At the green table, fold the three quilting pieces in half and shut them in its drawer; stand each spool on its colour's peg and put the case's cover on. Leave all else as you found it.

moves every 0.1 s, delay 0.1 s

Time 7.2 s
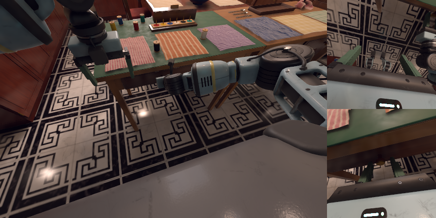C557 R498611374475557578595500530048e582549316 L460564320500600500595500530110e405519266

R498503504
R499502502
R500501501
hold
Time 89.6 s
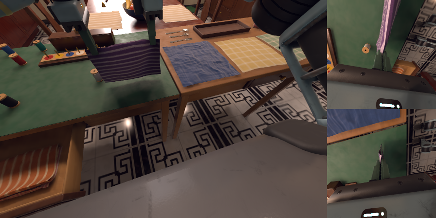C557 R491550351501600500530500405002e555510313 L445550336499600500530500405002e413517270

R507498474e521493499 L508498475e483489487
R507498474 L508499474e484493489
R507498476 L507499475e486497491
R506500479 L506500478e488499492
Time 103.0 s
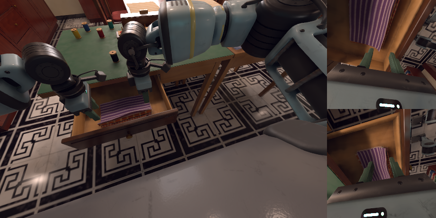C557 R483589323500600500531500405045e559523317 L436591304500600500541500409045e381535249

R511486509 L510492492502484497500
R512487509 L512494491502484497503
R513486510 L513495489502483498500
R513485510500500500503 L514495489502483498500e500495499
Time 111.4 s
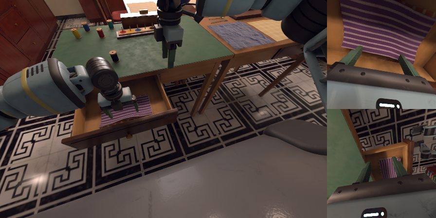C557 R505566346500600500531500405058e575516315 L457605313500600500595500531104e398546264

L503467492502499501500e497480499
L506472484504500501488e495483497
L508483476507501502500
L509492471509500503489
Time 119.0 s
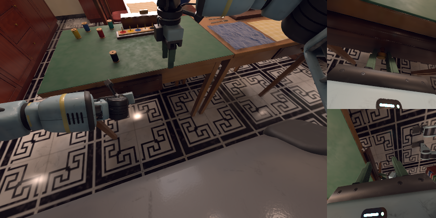C557 R505565346500600500531500405058e575515316 L447613345475559577595500531025e401549266

L495497513
L496497511503500501500
hold
hold
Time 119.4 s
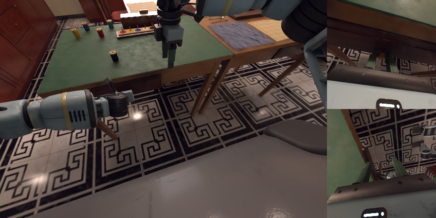C557 R505565346500600500531500405058e575515315 L446613349475558578595500531025e402549266

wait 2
L497497507
L497497508
L496497510
L496497510
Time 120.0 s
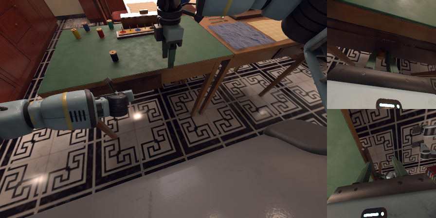C557 R505565346500600500531500405058e575515315 L446613349475558578595500531025e402549266

L496497510
L496497510
L496497510
L496497510
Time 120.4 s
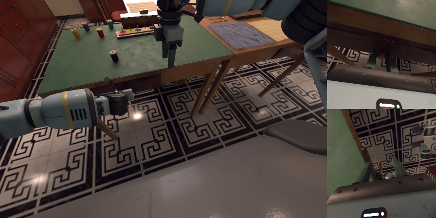C557 R505565346500600500531500405058e575515315 L445613351475558578595500531025e402549266

L496497510
L496497509
L496497509
L496497510
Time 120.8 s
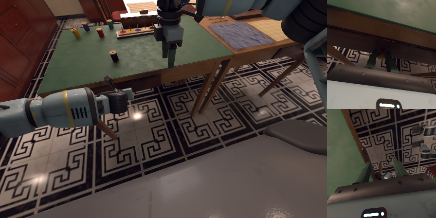C557 R505565346500600500531500405058e575515315 L445613352475558578595500531025e403550267

L496497510
L496497510
L496497510
L496497510
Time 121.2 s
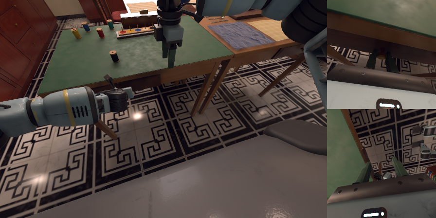C557 R505565346500600500531500405058e575515315 L444613354475558578595500531025e403550267

L496497509
L496497509
L496497511
L495497512e503496502
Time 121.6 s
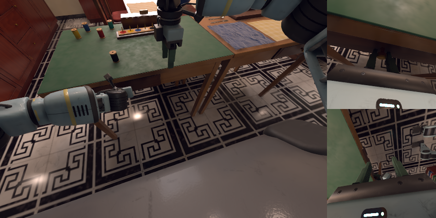C557 R505565346500600500531500405058e575515316 L444613355475558578595500531025e403550267

L500501501500500500500
hold
hold
hold
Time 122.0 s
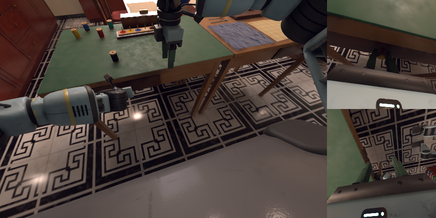C557 R505566346500600500531500405058e575516315 L444613355475558577595500531025e403549267

hold
hold
L500500500
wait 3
L500500500500500500510
hold
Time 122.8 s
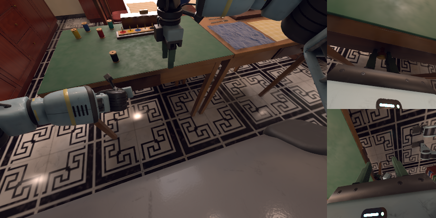C557 R505566346500600500531500405058e575516315 L444613355475558578595500531025e403549267

hold
hold
L500500500500500500511
hold
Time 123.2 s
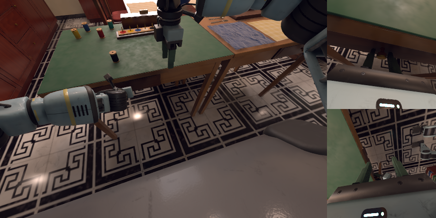C557 R505566346500600500531500405058e575516315 L444613355475558578595500531042e403549267

hold
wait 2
L500499498
L501497495
L503492490
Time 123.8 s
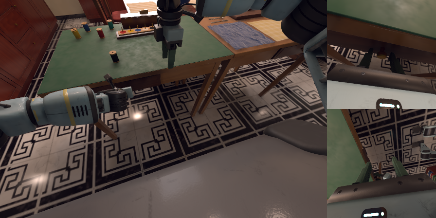C557 R505566346500600500531500405058e575516315 L444613354475558577595500531046e403549267

L505488485500500500503
L506482479
L506478474e490485495
L504478476497503500500
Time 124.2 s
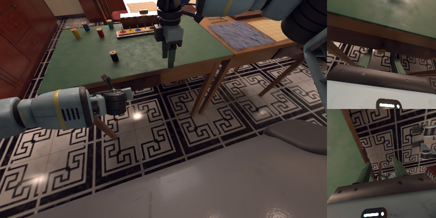C557 R505566346500600500531500405058e575516315 L446606346475558578595500531049e400547265

L503481481494507500503
L501485485492510500500
L500487488490512500500
L499486488489513500500
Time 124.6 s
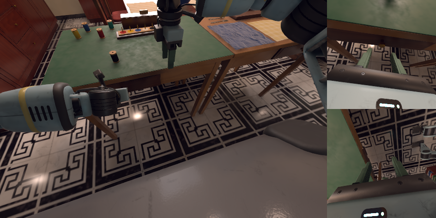C557 R505566346500600500531500405058e575516315 L448599338484565574598502519052e394539261

L499484487489513499504e486475486
L499484486489513499500e488473486
L498483486489514500500e488477485
L498483486489514500500e490481486
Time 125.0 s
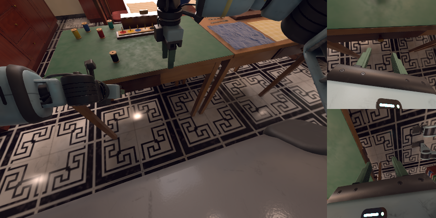C557 R505566346500600500531500405058e575516315 L447592332498576565600504499056e388529255

Re500500500 L498483486489513500503e492482487
L497484487490513500500e494483488
L496486487489513500500
L496487488490514501500
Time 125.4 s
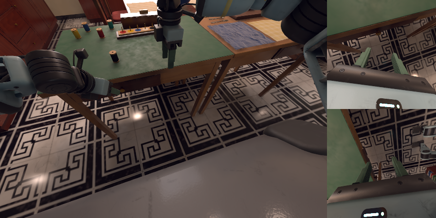C557 R505566346500600500531500405058e575515315 L446585326510585551598502478059e384521249

L495488488492515503500
L494490489493515505500
L494490490494515506500
L494490490494515506500
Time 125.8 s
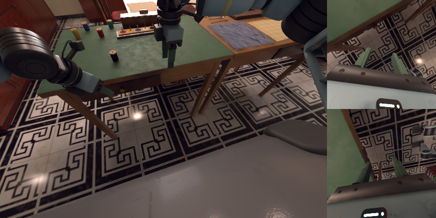C557 R505565346500600500531500405058e575515315 L444580321515591538590503457059e382517246

L493491490494515506500
L492492490494515506500e501493498
L492492491494515505500e501492498
L492492491494515505500
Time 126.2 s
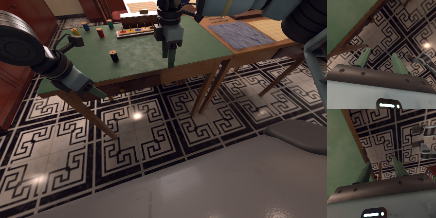C557 R505565346500600500531500405058e575515315 L441576317514595528580506440059e382515245

L492492491494516506503
L492492491494515506500
L492492491494515506500
L492492491495515506500
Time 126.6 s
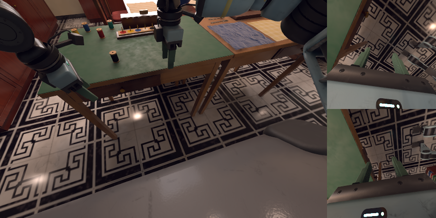C557 R505566346500600500531500405058e575516315 L437573313511598515561505421062e383514245

L492492491495515506500
L492493492495514505500
L493493493495512505500
L494494494496510504500
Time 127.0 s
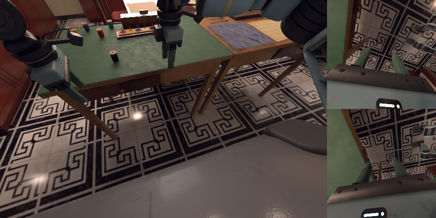C557 R505566346500600500531500405058e575516315 L434570310505600506544503410062e384512245

L495495495496508503500e504493501
L496497497497506503500e503495501
L498498498e502499502
L499500499500501501500e500500500
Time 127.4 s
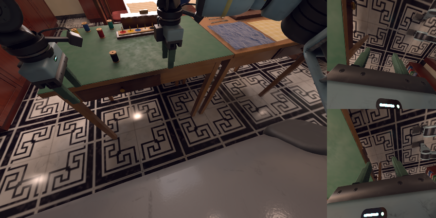C557 R505566346500600500531500405058e575516315 L432567307500600500532500405062e385510245

Le500500500
hold
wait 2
B505498500
B515494500
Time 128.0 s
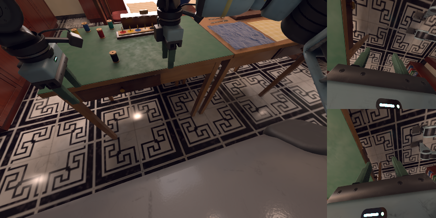C557 R505566346500600500531500405058e575516315 L432567307500600500532500405062e385510245

B526490501
B536486501
B545483501
B553480501
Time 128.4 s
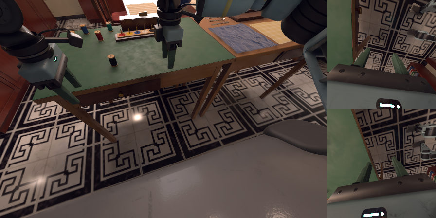C557 R505566346500600500531500405058e575516316 L432567307500600501532501405062e385510246

B558478501
B560477501
B561477501
B560477502
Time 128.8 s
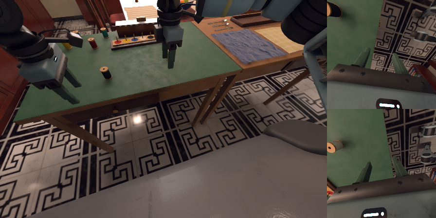C557 R505566346500600500531500405058e575516315 L432567307500600500532500405062e385510245

B557478502
B552480501
B545483500
B535487501
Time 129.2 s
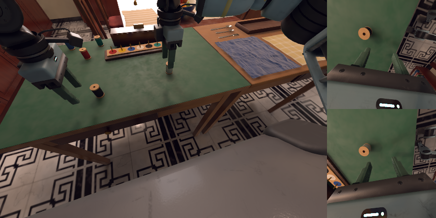C557 R505566346500600500531500405058e575516315 L432567307500600500532500405062e385510245

B525490501
B514494500
hold
hold
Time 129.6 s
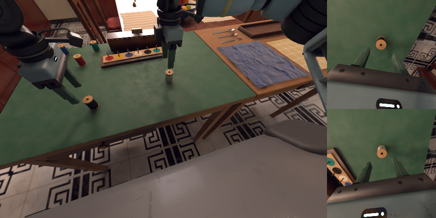C557 R505566346500600500531500405058e575516315 L432568307500600500532500405062e385510245

hold
hold
hold
hold
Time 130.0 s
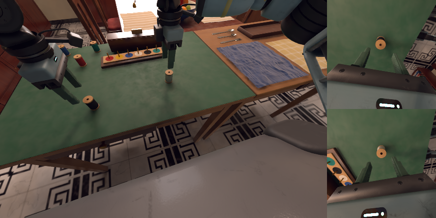C557 R505566346500600500531500405058e575516315 L432567307500600500532500405062e385510246

hold
R500502500 L500501500
R501504500 L501504501500500500497
R502508500 L502507501
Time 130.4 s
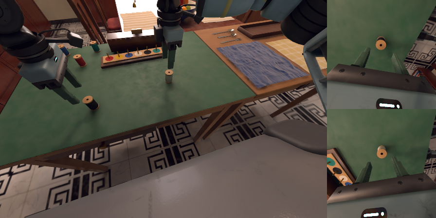C557 R505566346500600500531500405058e575516315 L432568307500600500532501405062e385510245

R502511499 L502510502500501500497
R503516499500501500500 L503513503
R503519500500501500496 L503516503500501500497
R502522500 L502519502
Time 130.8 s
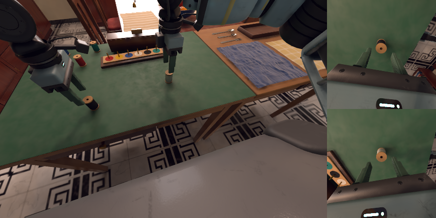C557 R506571346500600500531500405058e577518316 L432572308500600500531500405057e385512247

R501522500500500500494 L502520501
R501520499 L501518501
R501518500 L500517500500500500497e500505502
R500514500 L500514500e501502502
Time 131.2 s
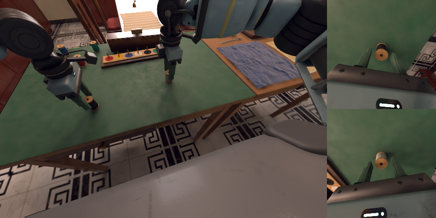C557 R506580346500600500530500405052e578522317 L433580309500600500530500405054e385516249

R500511500 L500511500
R500507500 L500508500
R500505500 L500505500
R500502500
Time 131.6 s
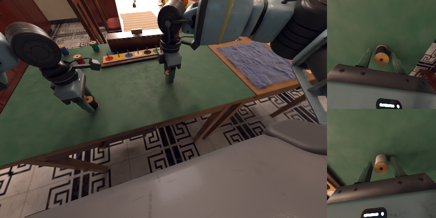C557 R506585346500600500530500405052e578525317 L433585309500600500530500405051e385518249

hold
hold
R500500500500500500460 L500500500500500500460
R500500500500500500460 L500500500500500500460
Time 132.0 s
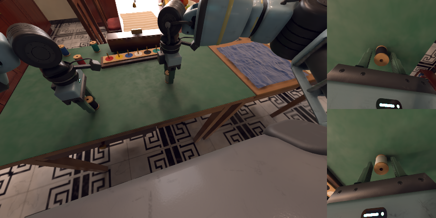C557 R506586346500600500530500405052e578525317 L433585309500600500530500405051e385518249

R500500500500500500460 L500500500500500500460
R500500500500500500490 L500500500500500500466
R500500500500500500490
R500500500500500500490
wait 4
R500497500 L500497500
R500494500 L500494500
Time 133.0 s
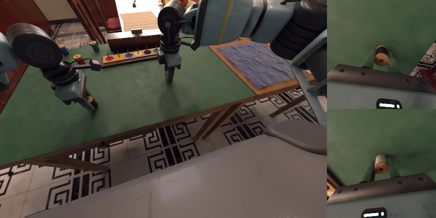C557 R506586346500600500530500405033e578525317 L433586309500600500530500405032e385518249

R500488500 L500488500
R500483500 L501482500
R502477498 L503476500
R505474496 L508474501
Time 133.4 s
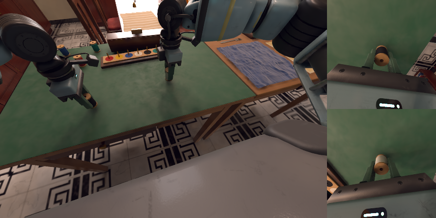C557 R506581346500600500530500405033e578523317 L433581309500600500530500405032e385516249

R512477492500499500500e512486495 L518477501499499500500e511486506
R517483488500498499500 L527484501499498500500e516487511
R519489486500498500500 L532490502500498500500e517491513
R518493487500498500500 L533494502500498500500e518494514
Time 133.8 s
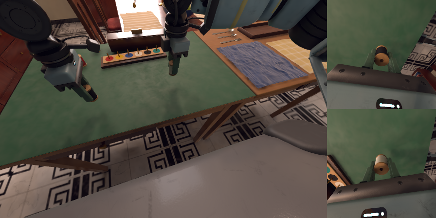C557 R511571343500600500532500405033e583518315 L441571309500600500532500405032e390511251

R519494487500498500500 L533495502500498500500e519494514
R520495486500498499500 L534496502500498499500e521493514
R520495486500498500500 L534495502500498499500e522494514
R519495486499497500500 L533496501500498500500
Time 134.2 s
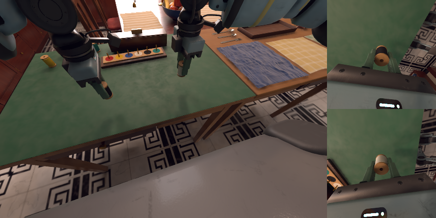C557 R519569337500600501534501406033e592517312 L455569310500600500534500406032e398508258

R517495487 L531496501500498500500
R515496488500498500500 L527497501500498500500
R513497491 L521497501
R511498493500499499500 L517498501500499500500
